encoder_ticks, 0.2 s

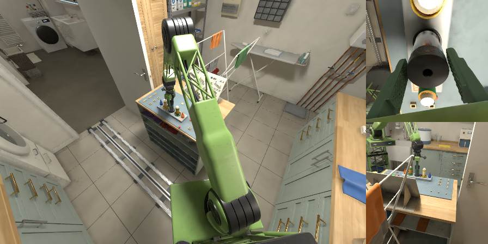R joints -12 55 95 0 30 134, 909 172 965, 0 0 -100, 85 -53 0, 57. Torso joints 841. Base. Head -8 50. Camera 17 184 1758, 64 -9 -77, -14 -99 0
1917,2673,3124,2045,2393,3567,57,841,0,0,2048,1958,2616

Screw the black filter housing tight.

1917,2672,3123,2045,2394,3510,65,842,0,0,2048,1959,2616
